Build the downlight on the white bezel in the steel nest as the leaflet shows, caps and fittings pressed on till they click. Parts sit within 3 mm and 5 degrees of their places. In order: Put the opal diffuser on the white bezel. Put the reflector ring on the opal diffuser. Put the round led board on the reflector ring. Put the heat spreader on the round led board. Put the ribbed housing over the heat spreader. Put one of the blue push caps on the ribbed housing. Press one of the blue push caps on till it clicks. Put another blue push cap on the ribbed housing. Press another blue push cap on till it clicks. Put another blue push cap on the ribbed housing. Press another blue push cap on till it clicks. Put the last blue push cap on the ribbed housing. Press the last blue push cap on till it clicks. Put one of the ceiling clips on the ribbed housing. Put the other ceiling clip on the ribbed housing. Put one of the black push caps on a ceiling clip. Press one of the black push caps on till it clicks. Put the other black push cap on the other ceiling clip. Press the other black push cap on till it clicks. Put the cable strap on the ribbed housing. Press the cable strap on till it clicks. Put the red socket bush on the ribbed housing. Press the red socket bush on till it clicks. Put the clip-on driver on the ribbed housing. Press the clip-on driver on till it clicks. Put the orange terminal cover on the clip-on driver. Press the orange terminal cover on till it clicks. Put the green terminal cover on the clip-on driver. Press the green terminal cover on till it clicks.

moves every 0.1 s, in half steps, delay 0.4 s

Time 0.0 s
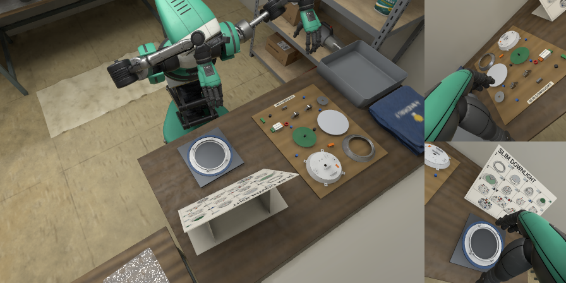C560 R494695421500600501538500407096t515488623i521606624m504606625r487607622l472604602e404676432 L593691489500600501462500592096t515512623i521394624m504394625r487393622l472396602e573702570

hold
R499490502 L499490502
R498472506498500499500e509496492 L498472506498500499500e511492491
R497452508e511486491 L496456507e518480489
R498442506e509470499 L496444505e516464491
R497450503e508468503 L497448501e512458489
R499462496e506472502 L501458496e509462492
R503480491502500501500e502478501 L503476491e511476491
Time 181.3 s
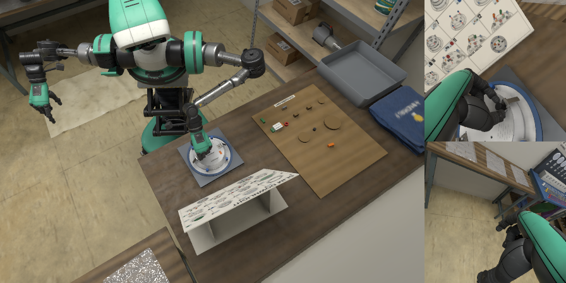C560 R325710413500600500502500400055t515499625i515594625m506543574r490540566l478539560e292705502 L475747377499600499461500592006t515467625i515437626m506455564r490458557l479458552e534686453

L500492500m500501504r500500502l500500502
L499484502m500500502r500500502l501500502
L500478500501500498500m500500502r500500502
L499482502502500494500r500500502l501500501
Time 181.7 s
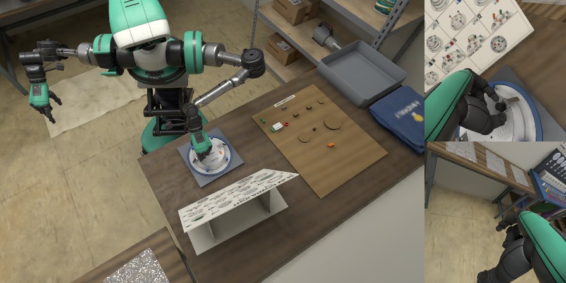C560 R325710413500600500502500400055t515499625i515594625m506543574r490540566l478539560e292705502 L475747377499600499461500592012t515472625i515434626m506456570r490459561l478460556e534686453

L497488509r500500502l500500501
L494496519
L494500523r500501501l500501501
L495502521e505508504
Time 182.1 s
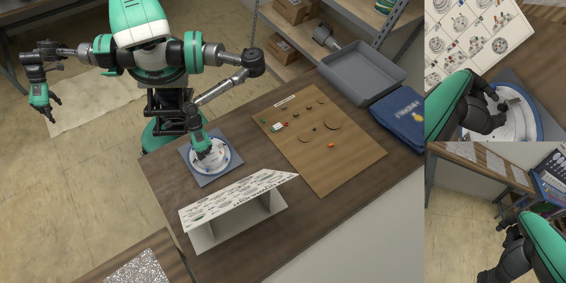C560 R325710413500600500502500400055t515499625i515594625m506543574r490540566l478539560e292705502 L475744377500600499461501592012t515472625i515434626m506457574r490459564l479460558e534684453

L498504512r500501501
L499508504
L499514502
L500514500
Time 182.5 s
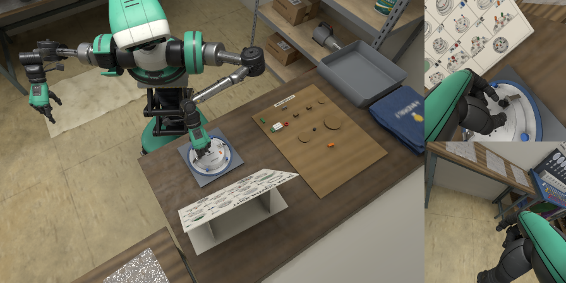C560 R325710413500600500502500400055t515499625i515594625m506543574r490540566l478539560e292705502 L474743381501600500461501592012t515472625i515434626m506457574r490459565l478461559e534684454

L499518502
L501522503
hold
hold
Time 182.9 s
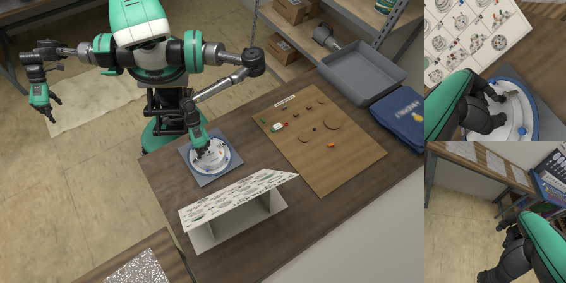C560 R325710413500600500502500400055t515499625i515594625m506543574r490540566l478539560e292704503 L474744382501600499461501592012t515472625i515434625m506457574r490460566l478461560e534685454

hold
L501504503
L505488504
L525472508
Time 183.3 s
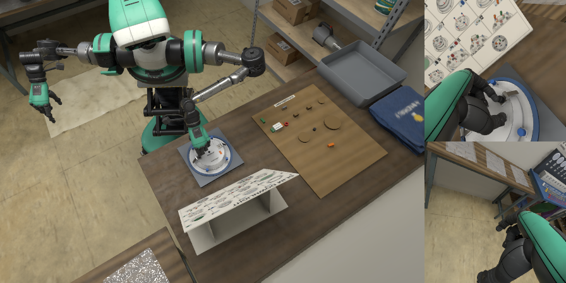C560 R325710413500600500502500400055t515499625i515594625m506543574r490540566l478539560e292704503 L474745381501600498461503592011t515472625i515435625m506457574r490460566l478461560e535685454

L549456512t500501500i500499500
L577464522
L598478527500498500500
L608492531500496500500
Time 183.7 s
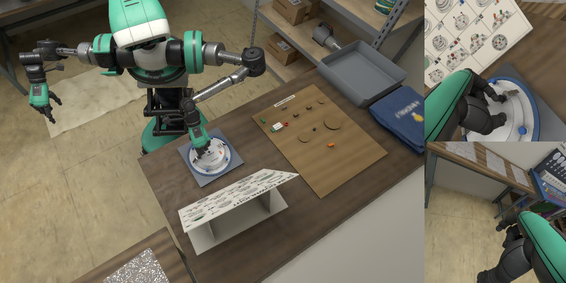C560 R325710412500600500502500400055t515499625i515594625m506543574r490540566l478539560e292705502 L476742382501600499461501592012t515472625i515434626m506457574r490460566l478461560e536685456

L610496529500496500500
L610498529500496500500
L612500530502494501500
L613500528503494499500
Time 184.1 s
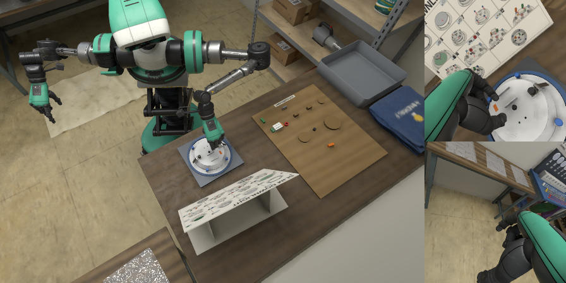C560 R325710413500600500502500400055t515499625i515594625m506543574r490540566l478539560e292704503 L495737387501600499459501591013t515473625i515433626m506457575r490460566l478461560e544692472

L613498528501494498500
L613498528501494498500e498546563
L612498530500494500500
L612500530501494498500
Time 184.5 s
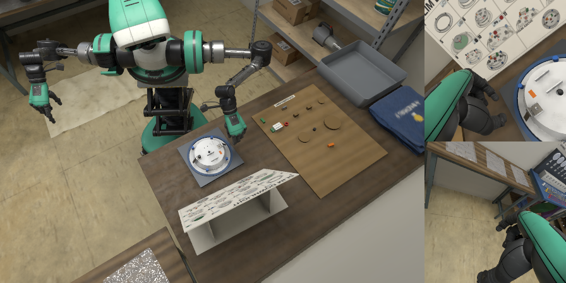C560 R325710413500600500502500400055t515499625i515594625m506543574r490540566l478539560e292704503 L518737393501600500456500590013t515473625i515433626m506457575r490460566l478461560e548705489

L613498528499494497500
L613500528501494498500
L613498528500494500500e493514525
L613498528500494500500
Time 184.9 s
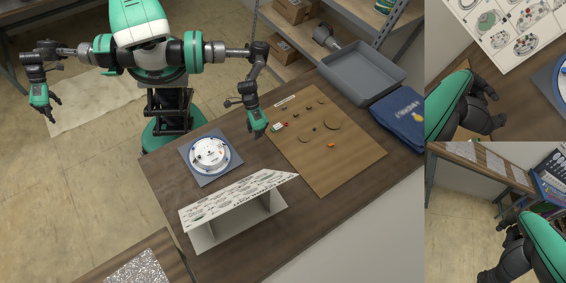C560 R325710413500600500502500400055t515499625i515594625m506543574r490540566l478539560e292705502 L542736399501600500452500588013t515473625i515433626m506457575r490460566l478461560e547714501

L612500530501494498500
L613498528499494497500
L613498528499494497500
L614498531501494498500
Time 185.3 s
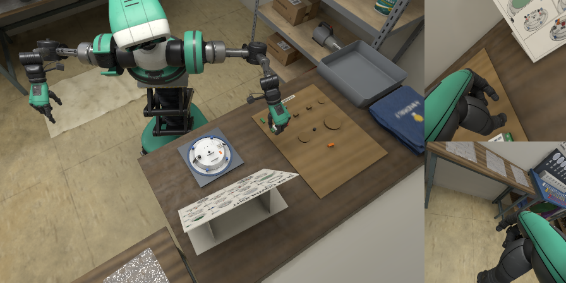C560 R325710413500600500502500400055t515499625i515594625m506543574r490540566l478539560e292705502 L565736405501600501449500586013t515473625i515433626m506457575r490460566l478461560e545718506

L612500530501494498500e507482486
L613506528499494497500e508478484
L609516527499494497500
L590534522501494498500
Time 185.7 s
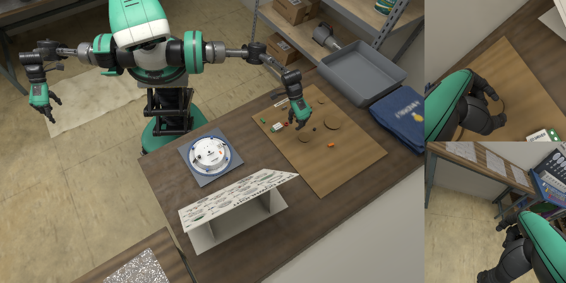C560 R325710413500600500502500400055t515499625i515594625m506543574r490540566l478539560e292705502 L589736412501600501446500584013t515473625i515433626m506457575r490460566l478461560e545718505

L562552517501494498500
L533558509501494498500
L512550502
L503534499498498499500
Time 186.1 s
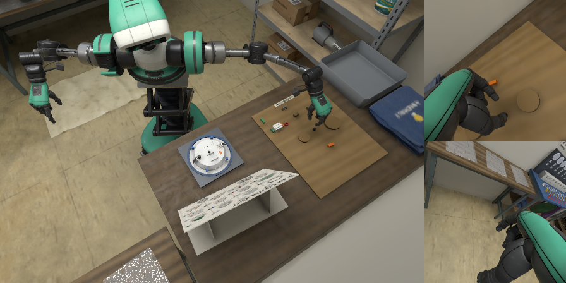C560 R325710413500600500502500400055t515499625i515594625m506543574r490540566l478539560e292705502 L610740417501600501442500582013t515473625i515433626m506457575r490460566l478461560e547714501

L500518500
hold
hold
L498498499
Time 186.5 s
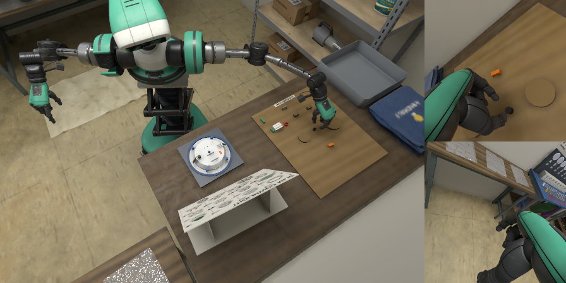C560 R325710413500600500502500400055t515499625i515594625m506543574r490540566l478539560e292705502 L615750418501600501440500580013t515473625i515433626m506457575r490460566l478461560e547716501

hold
L500500500
L498508499
L498516499
L497522501502500501500
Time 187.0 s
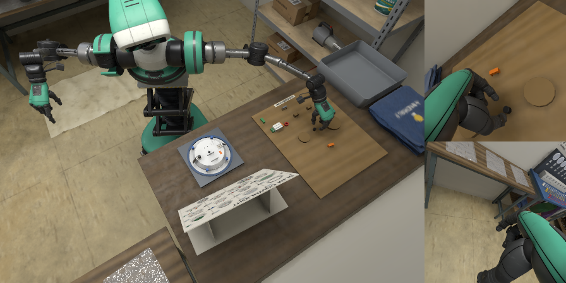C560 R325710413500600500502500400055t515499625i515594625m506543574r490540566l478539560e292705502 L614751418502600500440501580013t515473625i515433626m506457575r490460566l478461560e546716501

L497524501
L498520499
L500514500
L500506500
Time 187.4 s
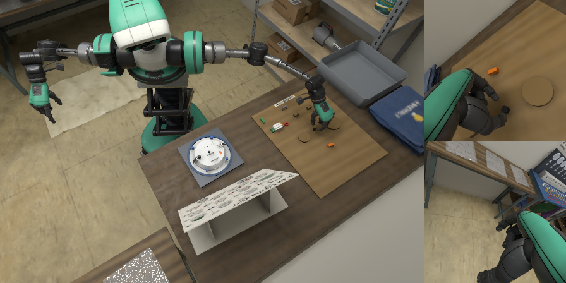C560 R325710413500600500502500400055t515499625i515594625m506543574r490540566l478539560e292705502 L614753418502600501440500580013t515473625i515433626m506457575r490460566l478461560e546717502

hold
hold
Lt500496500i500503500
Lt500494500i500506500
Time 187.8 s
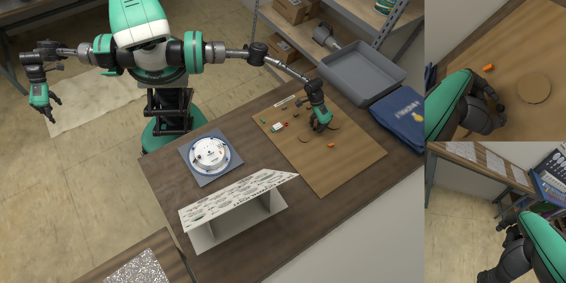C560 R325710413500600500502500400055t515499625i515594625m506543574r490540566l478539560e292705502 L614757418501600501440500580013t515473625i515433626m506457575r490460566l478461560e546717502

hold
Lt499495500i500506500
Lt500495500i501506500
Lt500495500i501506500
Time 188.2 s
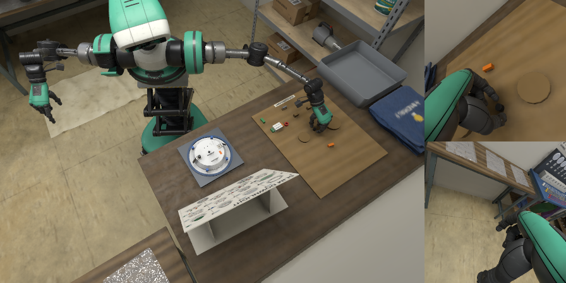C560 R325710413500600500502500400055t515499625i515594625m506543574r490540566l478539560e292705502 L614757418501600501440500580009t515470625i515435626m506457575r490460566l478461560e546717502

Lt500497499i500503499
Lt501493497i501507497m500500498r500500498l501499498
Lt501492497i501508497m500500497r500500497
Lt501491497i502509497l501500497
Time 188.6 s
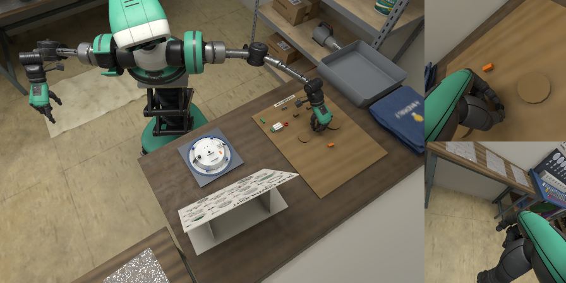C560 R325710413500600500502500400055t515499625i515594625m506543574r490540566l478539560e292705502 L614757418501600501440500580003t515466625i516440626m506457575r490460566l478461560e546717502

Lm500500497r500500497l500500497
Lm500500497r500500497
Lt501492498m500500497r500500497l500500498
L500498500m500500497r500500497l501499498
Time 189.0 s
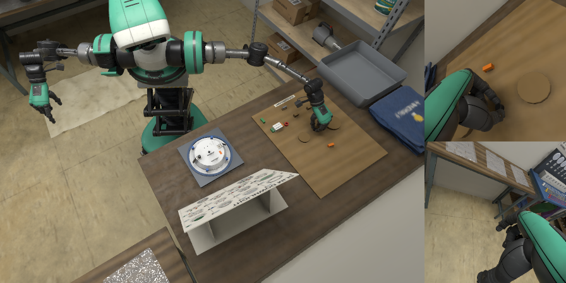C560 R325710413500600500502500400055t515499625i515594625m506543574r490540566l478539560e292705502 L614757418501600501440500580002t515465624i516441626m506456572r490460564l479461558e546717502

L500484500
L498468499m500500497r500499498l500499498
L492446497
L479434495
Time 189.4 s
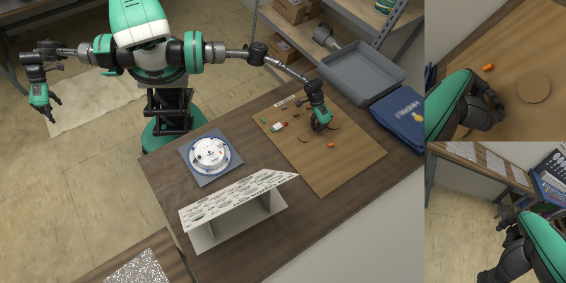C560 R325710413500600500502500400055t515499625i515594625m506543574r490540566l478539560e292705502 L614757418501600501440500580002t515465624i516441626m506456569r490460560l479460555e546717502

L449434487m500499498r499499499l500499499e499494510
L418446480499498502500
L398466476
L390484475
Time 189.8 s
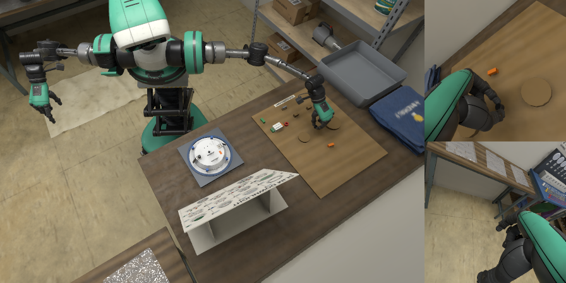C560 R325710413500600500502500400055t515499625i515594625m506543574r490540566l478539560e292705502 L612747418501600501440500580002t515465624i517441626m506456566r490459558l479459553e546716501

L386494474
L384498473e497502514
L384498473
L384498473501498503500
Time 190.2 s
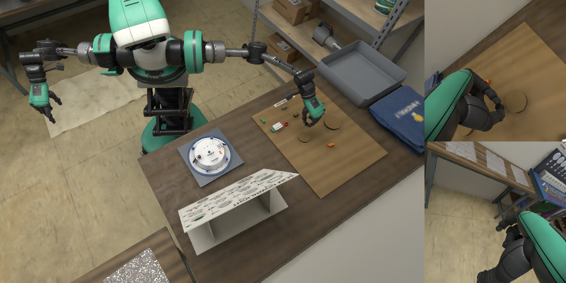C560 R325710413500600500502500400055t515499625i515594625m506543574r490540566l478539560e292704502 L593739413501600500439501579002t515465624i517441626m506455564r490458558l478458552e545718506

L384496473
L386498474
L386496474
L386496474t502491498i500508498r500499499
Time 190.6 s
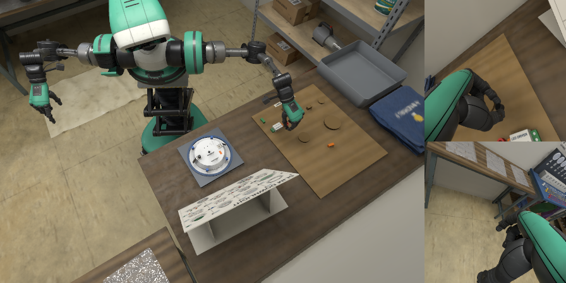C560 R325710413500600500502500400055t515499625i515594625m506543574r490540566l478539560e292705502 L570738408501600500439501579002t515465624i517441626m506455564r490458558l478458552e545719507

L386496474
L388496475499498502500
L388496475
L388496475
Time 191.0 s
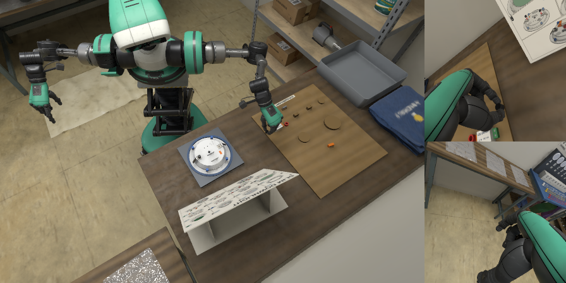C560 R325710413500600500502500400055t515499625i515594625m506543574r490540566l478539560e292705502 L546738402501600500438501579002t515465624i516441626m506455564r490458558l478458552e546716502

L389496473
L391500473
L400506477500498500500
L416514480e481452426
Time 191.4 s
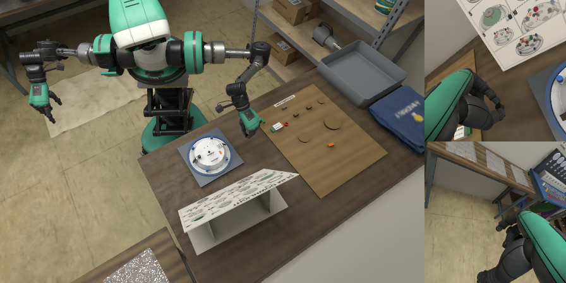C560 R325710413500600500502500400055t515499625i515594625m506543574r490540566l478539560e292705502 L523737397501600500437501578002t516465625i516441626m506455564r490458557l478458552e548707490

L441526486
L467532493
L488526498
L498514499
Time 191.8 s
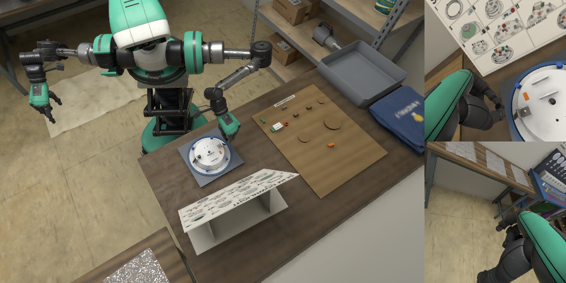C560 R325710413500600500502500400055t515499625i515594625m506543574r490540566l478539560e292705502 L502738391502600499437501577002t516465625i516441626m506455564r490458557l478458552e545694474

hold
hold
hold
L500502500
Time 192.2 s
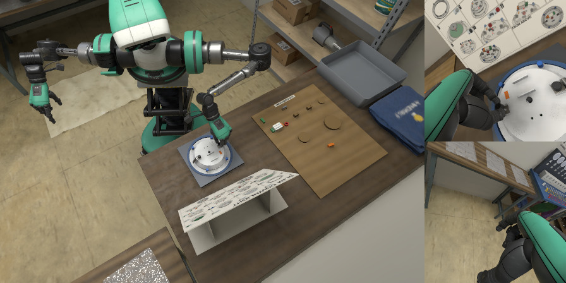C560 R325710413500600500502500400055t515499625i515594625m506543574r490540566l478539560e292705502 L498744390501600499437501578002t516465625i516441626m506455564r490458557l478458552e544693470

L500504500499500502500
L499506502499500504500t500493498i502510497
L499506502
L500506500
L500506500
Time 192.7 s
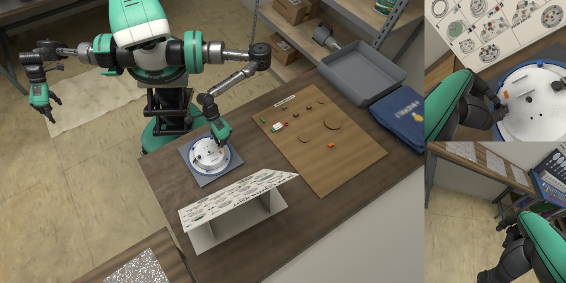C560 R325710413500600500502500400055t515499625i515594625m506543574r490540566l478539560e292705502 L498744390500600499437501578002t516465625i516441626m506455564r490458557l478458552e544693471

L500504500
L502504501
L502504501
L500504500
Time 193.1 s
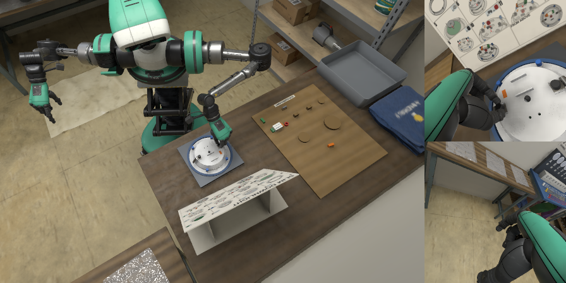C560 R325710413500600500502500400055t515499625i515594625m506543574r490540566l478539560e292705502 L498745390499600499437500578002t515465625i516441626m506455564r490458557l478458552e544694471

L500504500
L500502500
hold
hold
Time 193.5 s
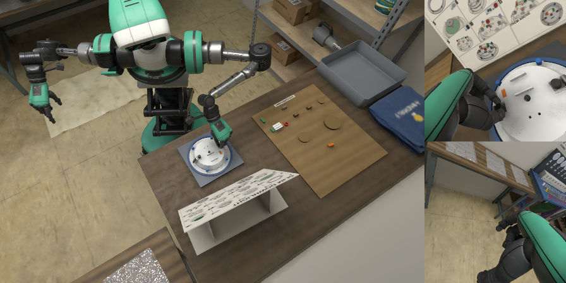C560 R325710413500600500502500400055t515499625i515594625m506543574r490540566l478539560e292705502 L498746391499600499437500578002t515465625i516441626m506455564r490458557l478458552e544694471

hold
L500498500t501494498i501507498
Lt500498499i500502499
Lt500501500i500499500
Lt500501500
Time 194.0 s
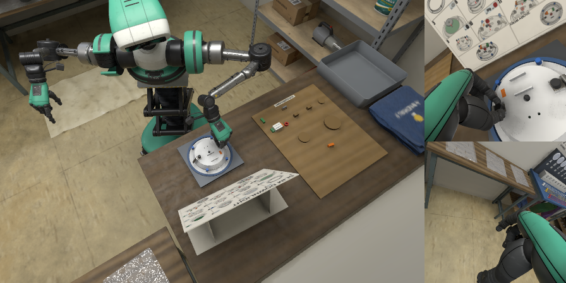C560 R325710413500600500502500400055t515499625i515594625m506543574r490540566l478539560e292705502 L498747390499600499437500578002t515465625i516441626m506455564r490458557l478458552e544694471

Lt500502500i500498500
Lt500502500i500498500
Lt500505500i499494500m500500502r500501501l500501501
Lm500501505r500502503l500502504
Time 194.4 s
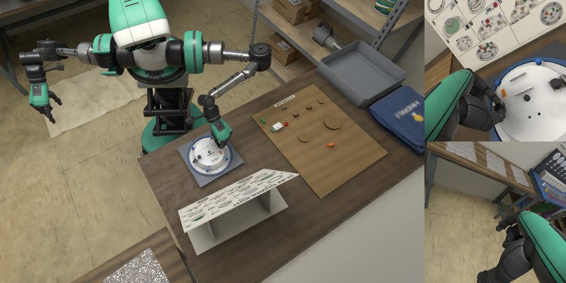C560 R325710413500600500502500400055t515499625i515594625m506543574r490540566l478539560e292705502 L498747390499600499437500578004t515467625i516440626m506455564r490458557l478458552e544694471

Lm500500504r501503504l500501503
Lm500501506r500501506l500500503
Li500500499m500501505l500500503
Ll500500502
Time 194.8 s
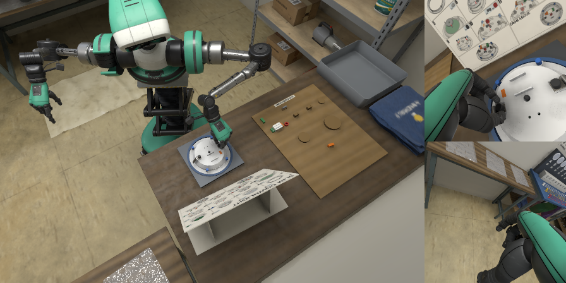C560 R325710413500600500502500400055t515499625i515594625m506543574r490540566l478539560e292705502 L498747390499600499437500578011t515471625i516435626m506456566r490459558l478459553e544694471

Lm500500502r500500502l500500502
Lm500500501r500500502l501500501
L500498500
L499490502l501500501
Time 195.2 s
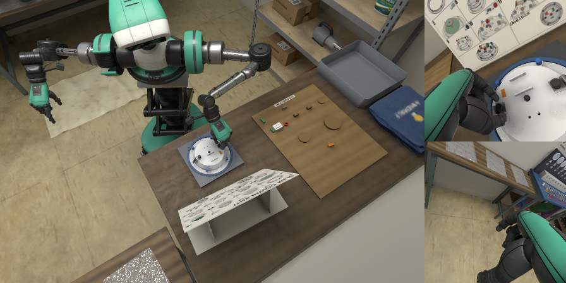C560 R325710413500600500502500400055t515499625i515594625m506543574r490540566l478539560e292705502 L498747390499600499437500578012t515472625i516434625m507457573r490460565l478460558e544694471

L499482502l500501501
L500480500503500499500
L500482500503500497500l500501501
L493490508
L488496517501500498500
L487500521
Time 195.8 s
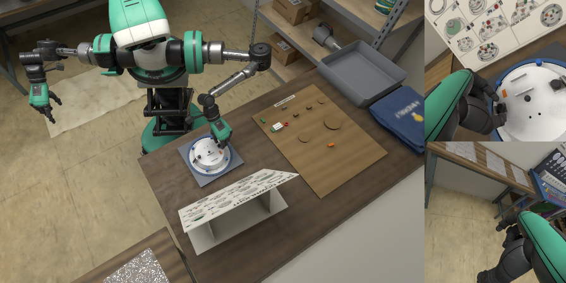C560 R325710413500600500502500400055t515499625i515594625m506543574r490540566l478539560e292705502 L498744391499600499437500578012t515472625i516434625m507457574r490460566l478460559e544693471

L489502520
L494506513
L496508505
L497512501
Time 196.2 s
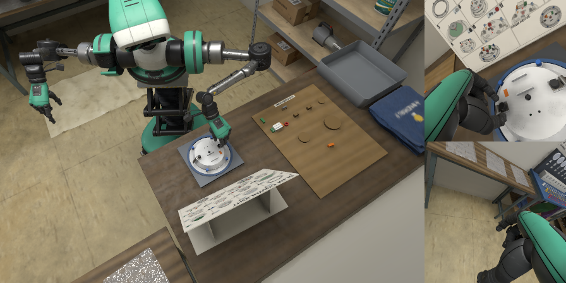C560 R325710413500600500502500400055t515499625i515594625m506543574r490540566l478539560e292705502 L496742393501600500437500578012t515472625i516434625m507457574r490460566l478461560e544692471

L500514500
L500516500
L499518502i499499501
L499518502
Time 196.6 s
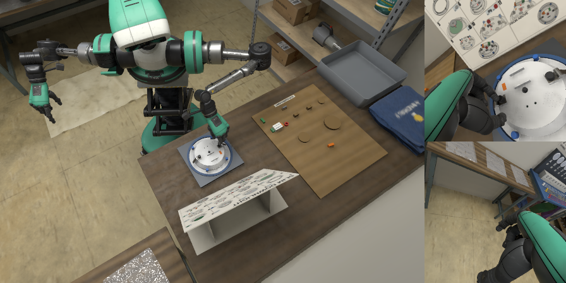C560 R325710413500600500502500400055t515499625i515594625m506543574r490540566l478539560e292705502 L495744395501600500437500578012t515472625i516434625m507457574r490460566l478461560e544693471

Li499498501
hold
Li499497501
L501516503
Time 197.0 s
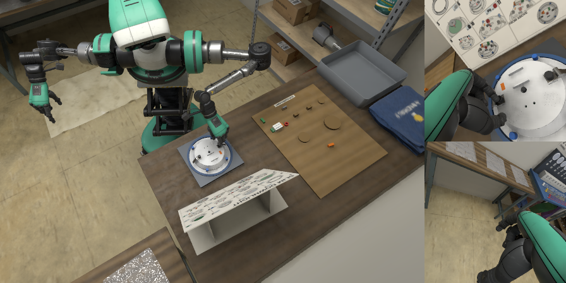C560 R325710413500600500502500400055t515499625i515594625m506543574r490540566l478539560e292705502 L495745395501600499437502578011t515472625i515436625m507457574r490460566l478461560e544693471

L501502503
L505488504i499496502
L521470513504510501500
L540456526502522501500t500502500i500498500
L563462545500538500500t500506500i501496499
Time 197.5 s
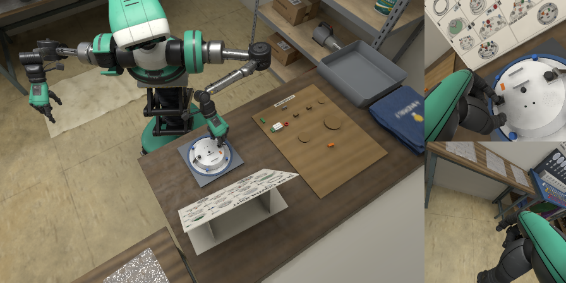C560 R325710413500600500502500400055t515499625i515594625m506543574r490540566l478539560e292705502 L495744395501600499437502578012t515472625i515435625m507457574r490460566l478461560e544693471

L582478558500548500500
L598492565499552502500e489620650
L606498568500554500500
L610500569501554498500
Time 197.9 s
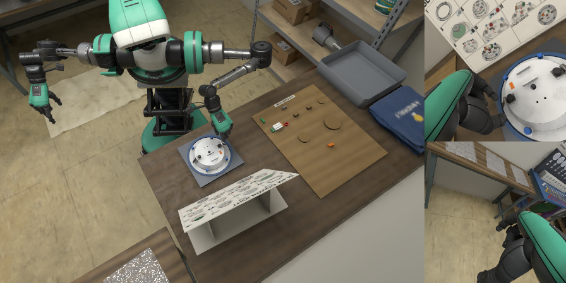C560 R325710413500600500502500400055t515499625i515594625m506543574r490540566l478539560e292705502 L503738400501600500449500586015t515474625i515431626m507457574r490460566l478461560e548701484

L608498568500554500500
L610498569500554500500
L610500569501554498500
L610500569501554498500e486516516
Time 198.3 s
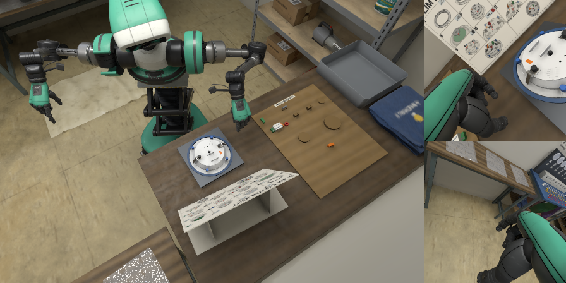C560 R325710413500600500502500400055t515499625i515594625m506543574r490540566l478539560e292705502 L524737414501600500484500599021t515478625i515428626m507457574r490460566l478461560e543723512

L609500571501554498500e499498504
L611500572501554498500
L611502572501554496500
L608506568503554497500e525462477
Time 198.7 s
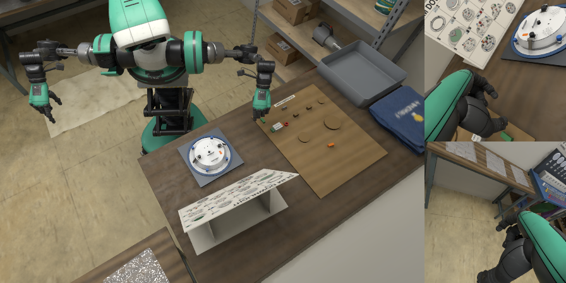C560 R325710413500600500502500400055t515499625i515594625m506543574r490540566l478539560e292705502 L546736428500600500521500598021t515478625i515428626m507457574r490460566l478461560e536732520

L603516565503554497500e528436486
L582534551503554499500e526434486
L557550536503552499500e520454477
L530556519503544497500
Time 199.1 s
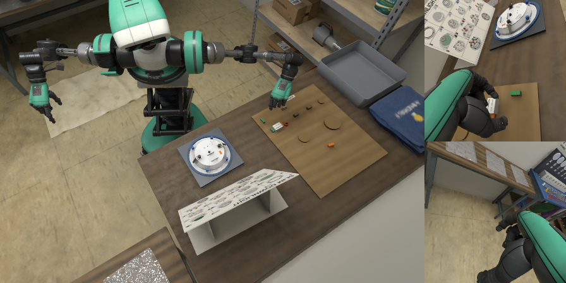C560 R325710413500600500502500400055t515499625i515594625m506543574r490540566l478539560e292705502 L569737443500600499556500583021t515478625i515428626m507457574r490460566l478461560e539729517

L513550506503532497500
L502532501501518498500
L500514500
L500504500501502498500
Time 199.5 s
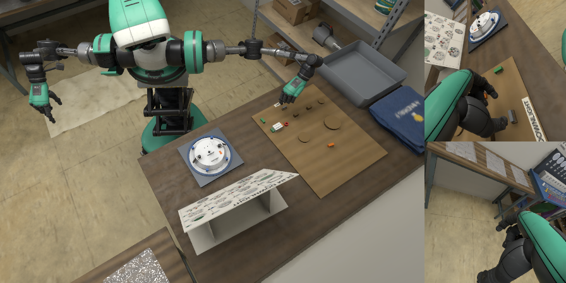C560 R325710413500600500502500400055t515499625i515594625m506543574r490540566l478539560e292705502 L581746451500600500581500558021t515478625i515428626m507457574r490460566l478461560e543719514

hold
hold
hold
L501506498
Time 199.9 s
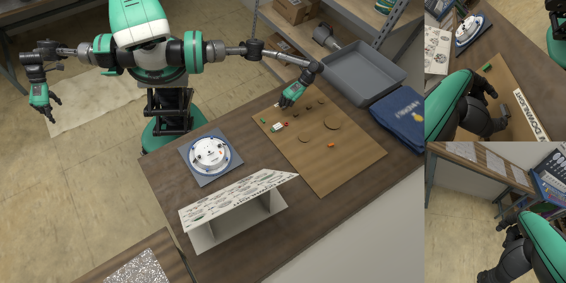C560 R325710413500600500502500400055t515499625i515594625m506543574r490540566l478539560e292705502 L582750451501600500586500551021t515478625i515428626m507457574r490460566l478461560e543719513

L499514497
L499520496
L501520498
L501516498
L500512500
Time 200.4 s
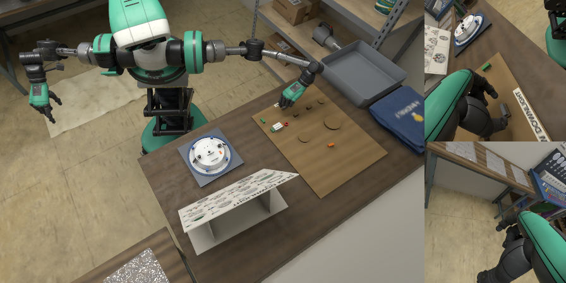C560 R325710413500600500502500400055t515499625i515594625m506543574r490540566l478539560e292705502 L582751451501600500586499551021t515478625i515428626m507457574r490460566l478461560e543719513

hold
hold
hold
Lt500492500i500506500
